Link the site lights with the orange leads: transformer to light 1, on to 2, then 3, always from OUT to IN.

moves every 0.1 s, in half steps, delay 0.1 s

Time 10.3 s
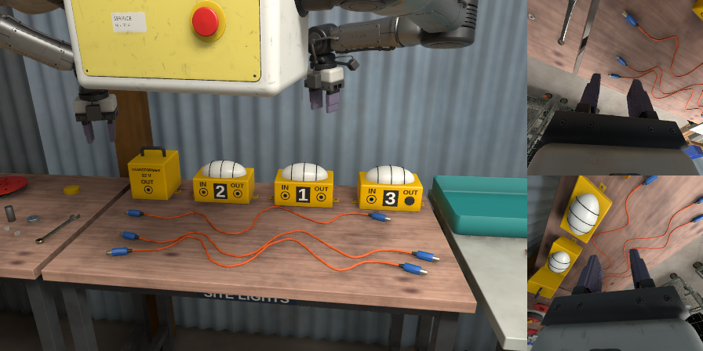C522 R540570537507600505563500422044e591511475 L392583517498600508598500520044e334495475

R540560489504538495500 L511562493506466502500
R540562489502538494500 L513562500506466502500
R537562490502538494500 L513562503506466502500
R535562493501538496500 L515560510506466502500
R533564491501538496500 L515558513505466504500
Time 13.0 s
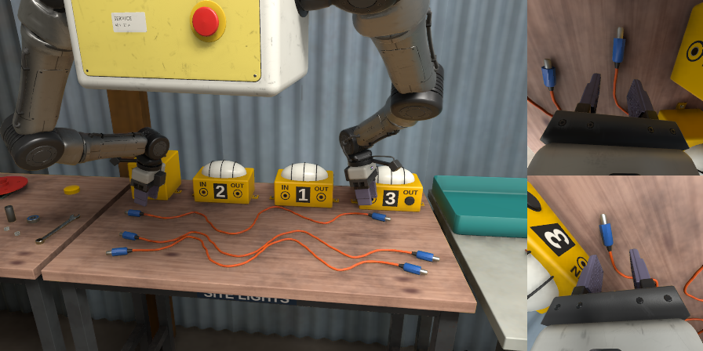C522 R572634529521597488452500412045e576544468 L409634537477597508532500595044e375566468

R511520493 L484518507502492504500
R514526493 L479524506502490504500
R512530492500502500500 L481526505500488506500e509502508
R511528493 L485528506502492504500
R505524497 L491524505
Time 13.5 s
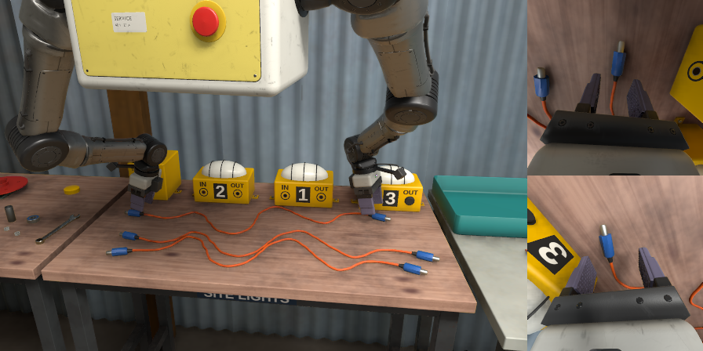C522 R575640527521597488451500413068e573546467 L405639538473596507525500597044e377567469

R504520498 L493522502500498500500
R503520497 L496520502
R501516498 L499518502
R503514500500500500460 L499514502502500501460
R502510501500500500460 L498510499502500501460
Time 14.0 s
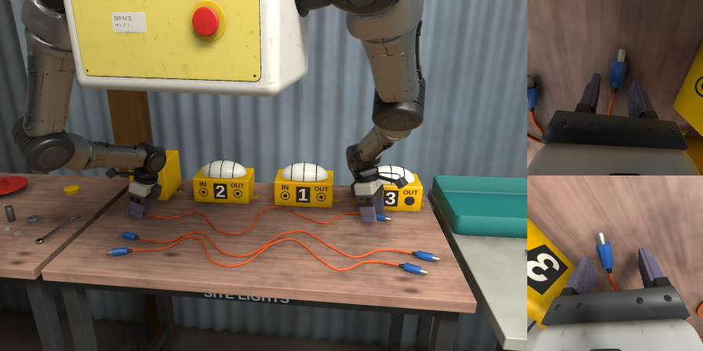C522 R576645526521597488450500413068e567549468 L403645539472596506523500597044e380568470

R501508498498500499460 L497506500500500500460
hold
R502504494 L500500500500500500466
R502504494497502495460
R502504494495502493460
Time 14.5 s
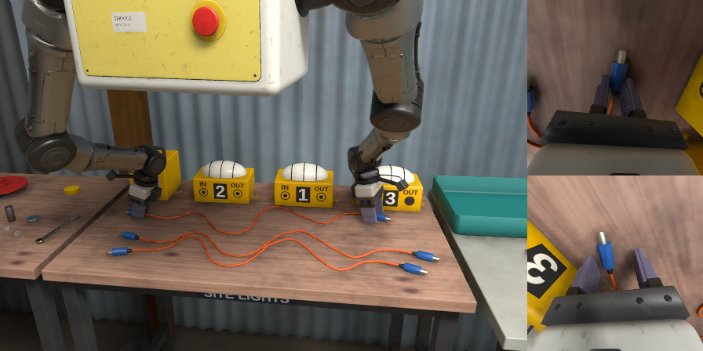C522 R576646527519598490451501413047e566549468 L403646539472596507523500597019e381568470

R502504494494502495460 L500500500
R502504494494502495467
hold
hold
hold
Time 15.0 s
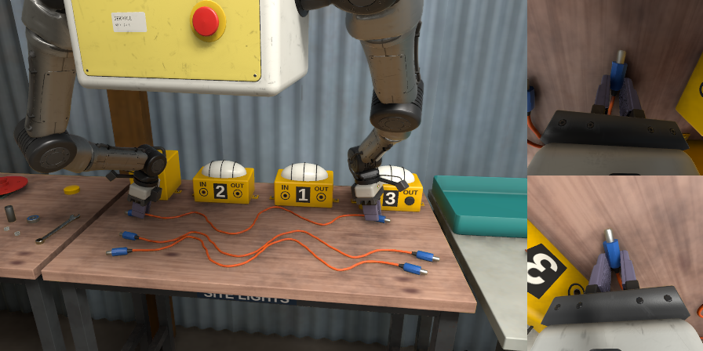C522 R576647527519598491452501412018e566550468 L403647539472596507523500597018e381568470

R500488487 L500490500
R497472482 L500478500500502500500
R486452486498492499500 L500472500500506500500
R476442488500480500500 L499474502500512500500
R472448490500470500500 L500482503500520500500
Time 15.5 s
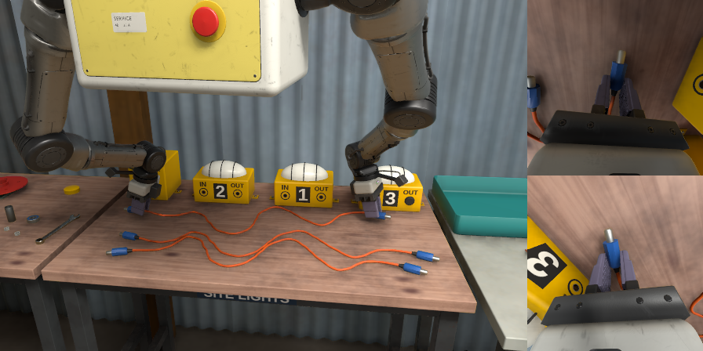C522 R574641524521597489453500412018e575547466 L403643539472596507525500597018e379567470

R470460493499466502500 L499488502500526500500
R467474496499464502500 L497490503500528500500
R462480499499462502500 L500492503500530500500
R459488499499462502500 L500494503500530500500
R457492501502462501500 L500494503500530500500
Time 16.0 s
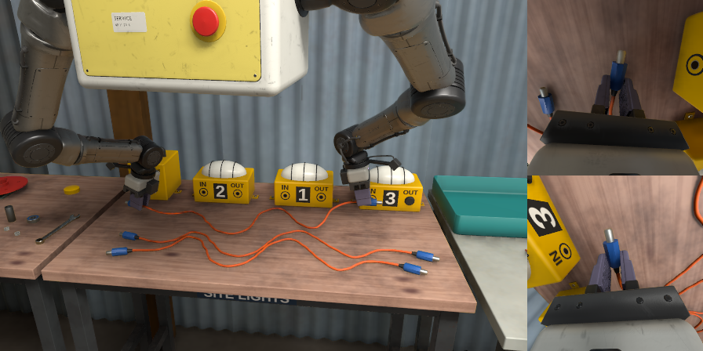C522 R566632523524597495481500402018e584541463 L403639540474596514546500589018e374564470

R456496502502462501500 L500492503500530500500
R455498501499462502500 L500492503500530500500e478482508
R455500501499462502500 L499492504500530500500
R456502502500464500500 L498494506500530500500
R456504502500464500500 L499494504498530499500
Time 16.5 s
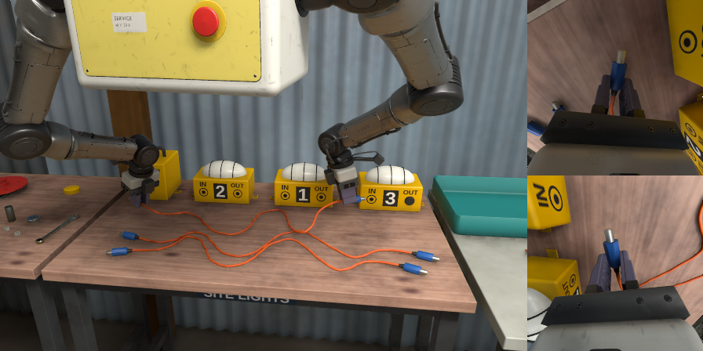C522 R555630523523597503516500401018e583540465 L403637540479596520568500573018e368560471

R455504501499462502500 L499494504500530500500
R455504501500462503500 L495496506500530500500
R456504502502462501500 L495500506500530500500
R456504502500464500500 L496502505500528500500
R456504502500464500500 L495502506500528500500
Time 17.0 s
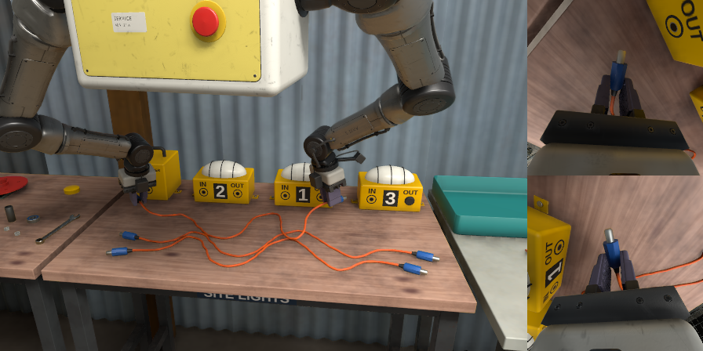C522 R542632524519597512551500414018e578541469 L402637542486596525587500550018e364556472

R456504502499462502500 L495502506500530500500
R455504501499462502500 L498502506500530500500
R455504501500462500500 L496502505500530500500
R455504501500462500500 L496504505500530500500
R455504501499464502500 L497504503500530500500
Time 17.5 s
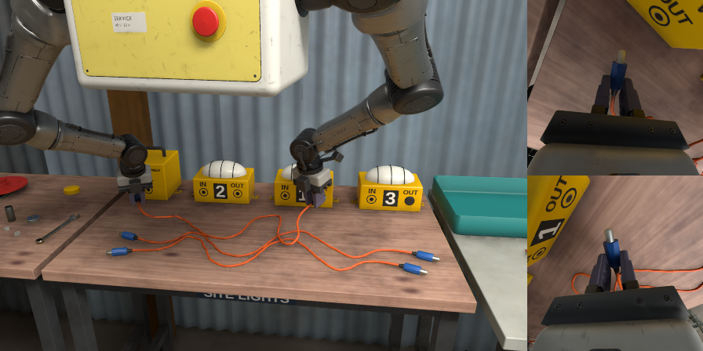C522 R532633524515598516574500433018e574541471 L401637543492596528596500528018e361553473

R455506504499464502500 L496504505500530500500
R455506504500462500500 L496504505500530500500
R456506505500462500500 L498504506500530500500
R457508508500462500500 L498504506500528500500
R457512514500464500500 L496502507500524500500
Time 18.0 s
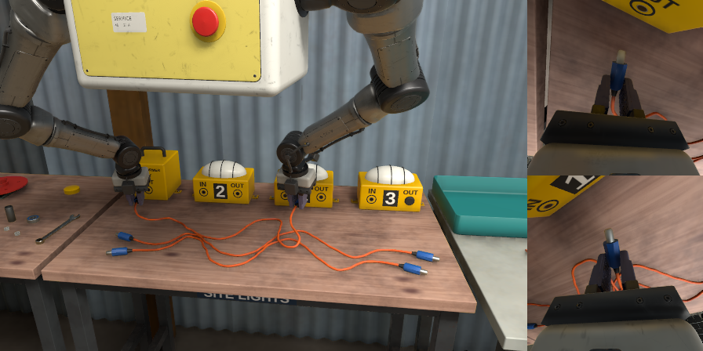C522 R520634525508598520592500462018e568541475 L400638544500596529600500501018e359550475

R457518524500468500500 L497504510500518500500
R463524532499476502500 L499504517500512500500
R476520535500486500500 L503504518500506500500
R488512529 L503502515
R496504520500500500500 L502500510
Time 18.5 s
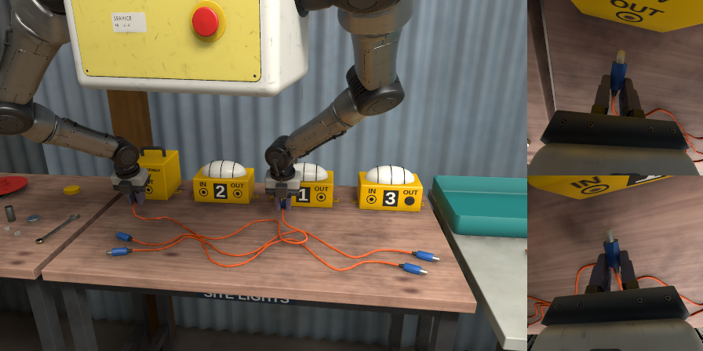C522 R510639532503598521599500486018e554543478 L400639548504596529599500486018e361550479

R500502513 L500500506
R500500506 L500500503
hold
hold
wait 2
R504500508 L501500508
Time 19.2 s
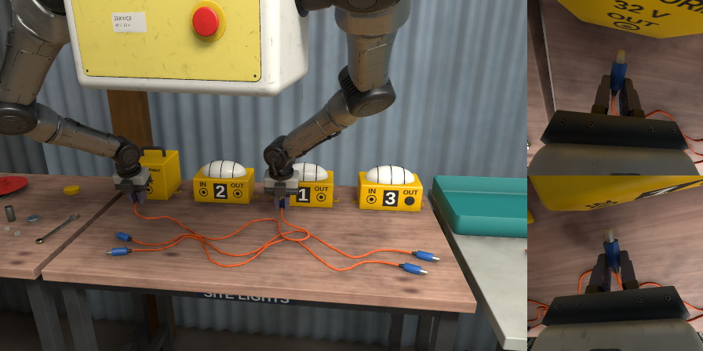C522 R510640534503598521599500486018e553543478 L400640549504596529599500486018e361550479

R504500517 L500500518500502500500
R505498522 L502498525
R502500523 L502498525e511498517
R503500521 L505500522e511500517
R503500521 L505500522e513502516
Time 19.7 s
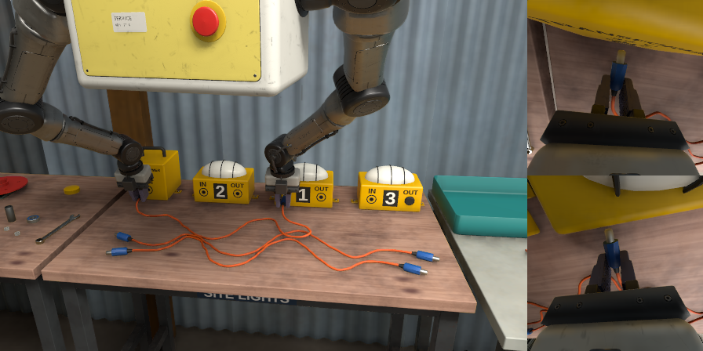C522 R511640539503598521599500486018e550543479 L401639554504596529599500486018e363550482

R503500524 L503500521
R503500521 L502498523
R503500515503500500500 L503498518
R503498515
hold
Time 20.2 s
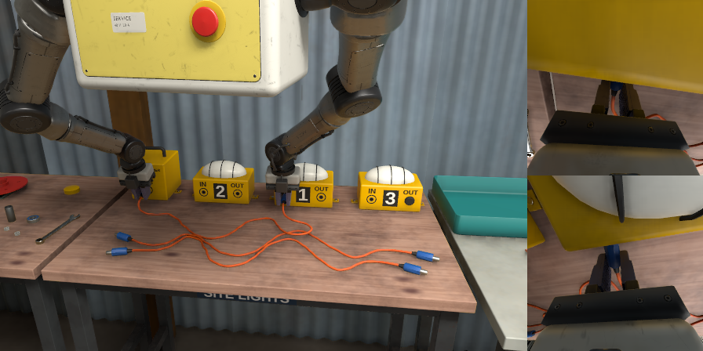C522 R511640542503598521599500486018e546544480 L401640558504596529599500486018e366550485

hold
R501498514 L503496524504500498500
R503496521503500500500 L505494541507500498500
R504494532504500498500 L507490553
R507492545506500500500 L508486562508500499500
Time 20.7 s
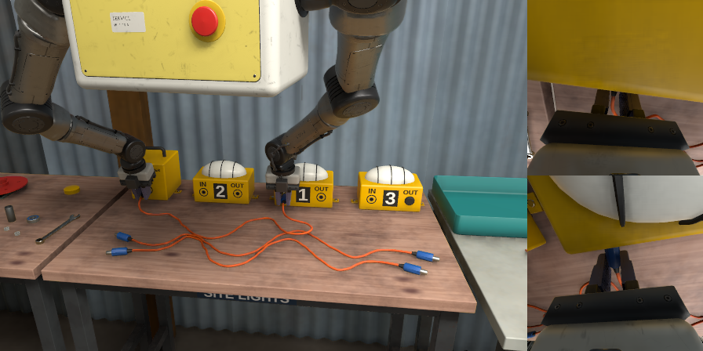C522 R511640543503598521599500486018e544544480 L401640559504596528599500486019e368551486

R506490555506500500500 L508486562
R508486562508498499500
R510486563
hold
hold
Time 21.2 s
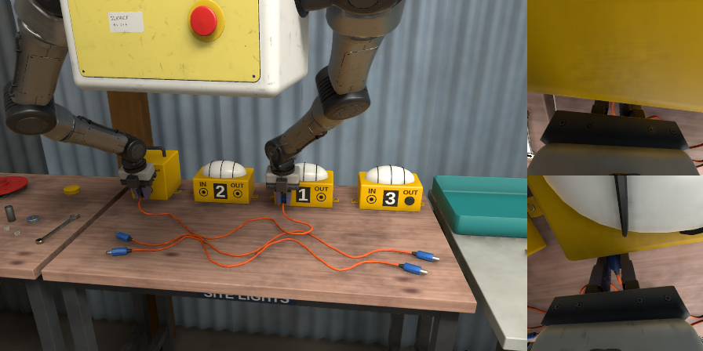C522 R511640544504598520599499486019e540544480 L401640559504596528599501486018e369551488

R509484557
hold
L509484560
R508484559 L510484566513500497500
R509482560 L510484569
L510482569
hold
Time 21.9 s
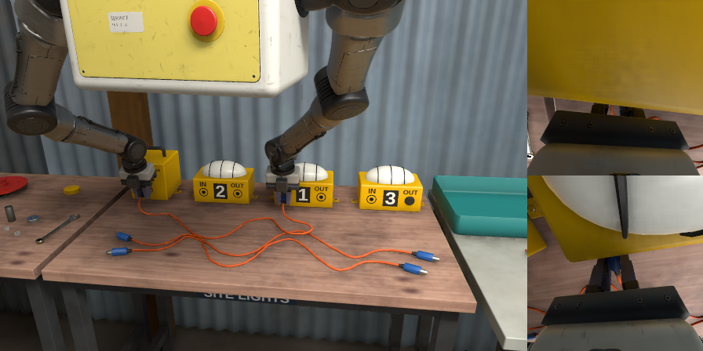C522 R512640544504598520599499485018e539544480 L401640559503596528599501486018e369551488

hold
R510482566513498500500 L510480571
R510480569 L511480577514500496500
R510480569
hold
R502488528503500500500 L502488528502500501500
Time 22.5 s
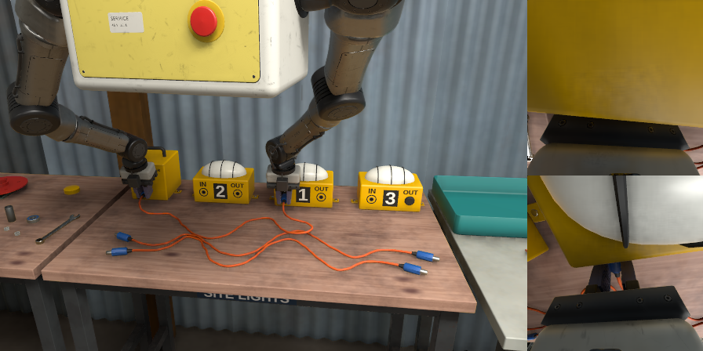C522 R512640546503598520599500486019e537545480 L402640562504596529599500486018e370551489

hold
hold
L504488529501500498500
hold
hold
R503484534508500499500 L504484535504500498500
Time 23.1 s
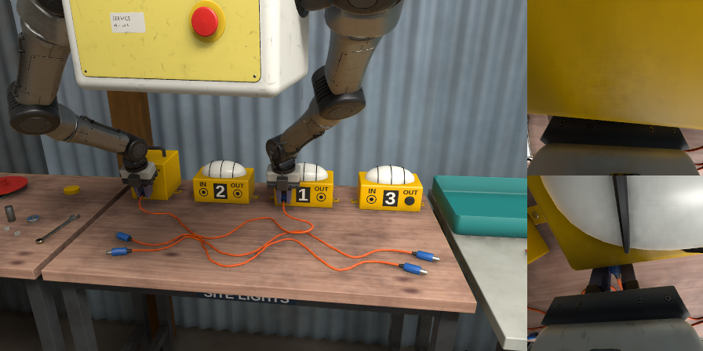C522 R512640546503598520599500486018e538545480 L402640562504596529599501486018e370552488

R503478539511500499500 L505478541505500497500
R503478534 L504478535
R502480523 L502480525503500497500
R502480520508500499500 L502480523
hold
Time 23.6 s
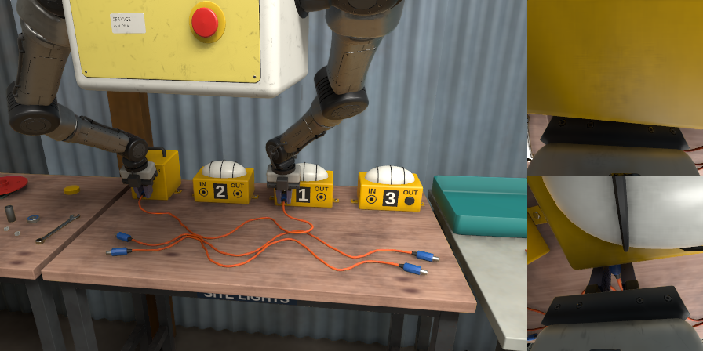C522 R512640546503598521599500486018e539545480 L402640562504596529599501486018e369552488

R500482518 L503480521
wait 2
R500484516506500500500 L501482517
R500488513504500501500 L501486514501500498500
R501488511 L500488513
hold
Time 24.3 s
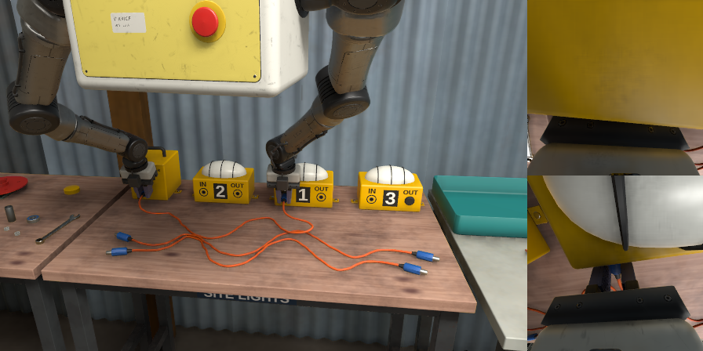C522 R512640546503598521599500486018e540545480 L402640562504596529599501486018e369552487

hold
R502490520504500498515 L502488520501500498515
R502490525 L504488527
L502488528
hold
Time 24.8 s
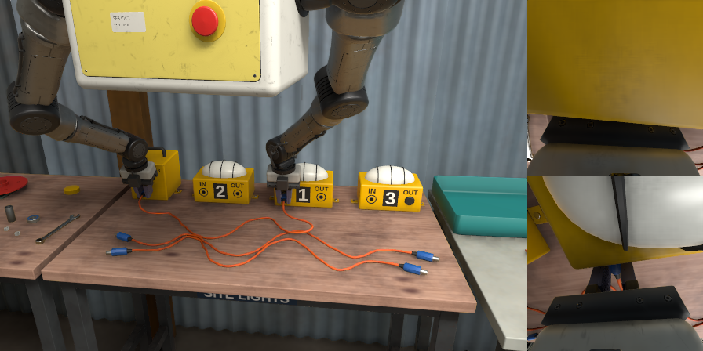C522 R512640546503598521599500486018e539544480 L402640562504596529599501486018e370552488

hold
R504496517
hold
hold
R509480511503500500511 L502478523497500500511
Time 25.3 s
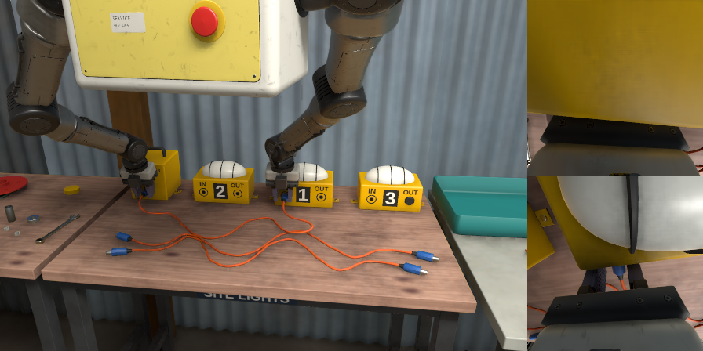C522 R511639548503598522599501486033e539544480 L402640562504595531599500486033e370552487

R510464501 L500470518
R517448480501502498500 L501458511
R520444454501504498500 L500452500
R529456438500516500500 L500448482497496500500
R534470432500530500500 L499458455494494500500
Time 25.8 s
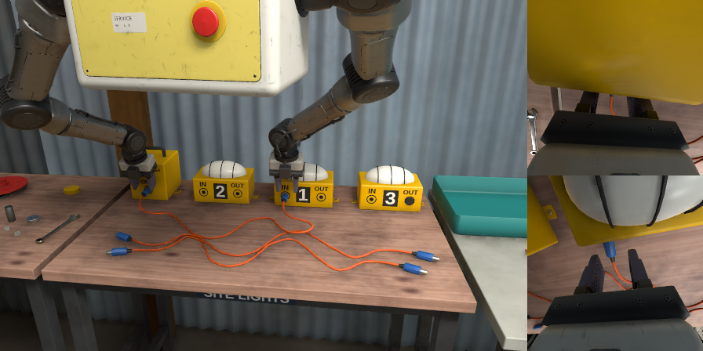C522 R515628543504597524599500483044e555537482 L402632562504595531599500486044e366549486

R534486432497538500500 L497468445496486499500
R535490446499538502500 L497474453498478499500
R539494454500538500500 L501482459498474499500
R543498455500540500500 L504488459497474500500
R542502457499540502500 L502492457497476500500
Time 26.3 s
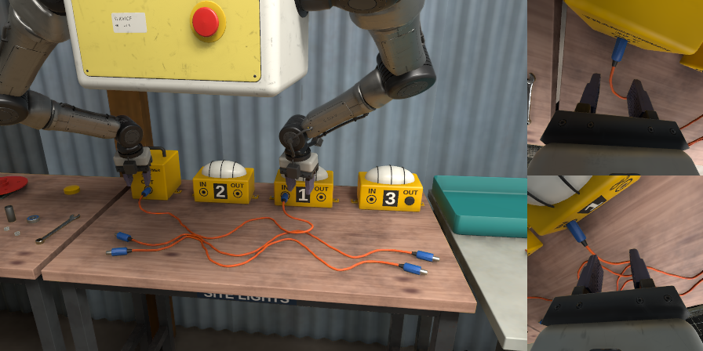C522 R524624528511597522588501452044e572534477 L402625550500596529600500503044e357544480

R545502462499538502500 L502494460500476500500
R545504465500538500500 L505498460498474499500
R547506466500538500500 L506500458498474499500
R547508466500538500500 L508502460498474499500e494504485
R548508467500538500500 L506504458497474500500
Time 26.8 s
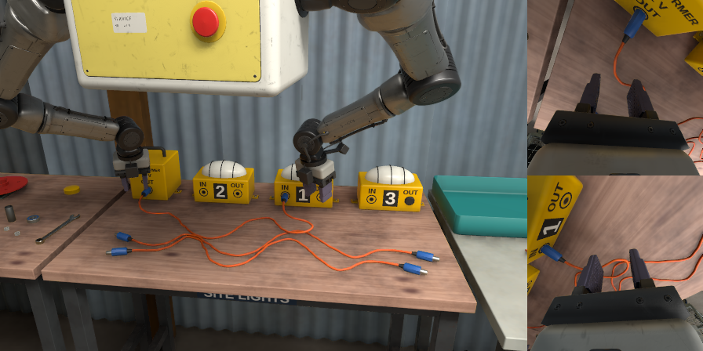C522 R536625519516597517566502425044e582536470 L403624539493596527597499526044e354545474

R545508468500538500500 L508506460497474500500
R548508467500538500500 L508508460498474499500
R547508466500538500500 L508508460498474499500
R548508467500538500500 L508508460500474500500
R545508468500538500500 L511508459500476500500
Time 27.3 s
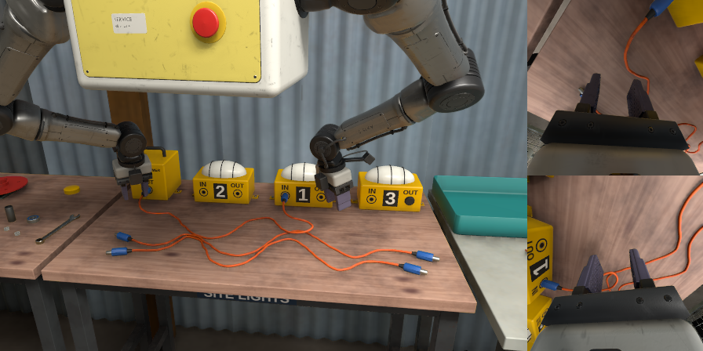C522 R549627509521597510533502406044e591538460 L405626528487596523587499550044e354548468

R547508466500538500500 L509510461498476499500
R545508468500538500500 L509510461498474499500
R548508467498538499500 L509510461498474499500
R548508467498538499500 L511510459498474499500
R547508469500540500500 L508508460498474499500
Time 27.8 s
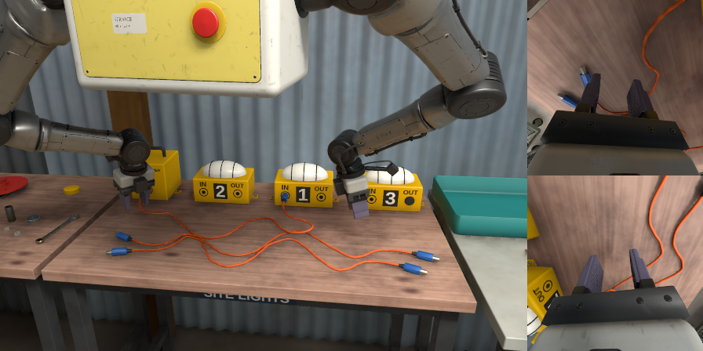C522 R560629501524597502502501400044e597539453 L407628518484597519575499567044e355552463

R545508468500538500500 L509510461498476499500
R547508466500538500500 L508510460500476500500
R547508466500538500500 L511508462500478500500
R547508466500538500500 L509508461498482499500e504508480
R550508466500534500500 L508508465498490499500e503504484
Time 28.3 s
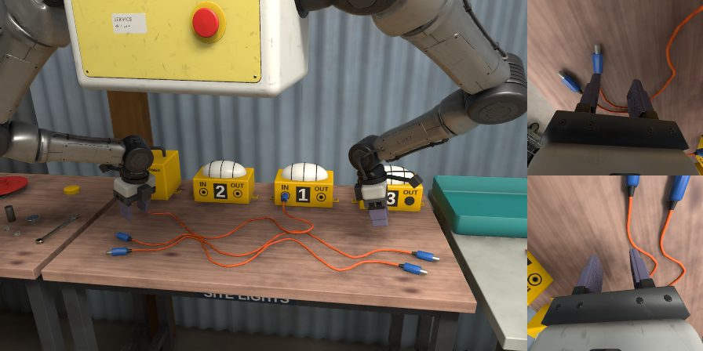C522 R573631493523597494467502405044e602539444 L410631508481597515559499581044e357556456

R552510463500528500500 L506508471500494500500e502504486
R545508468500516500500 L507506480
R535506477500506500500 L503504487
R517502489 L501500493
R508502494 L500500494
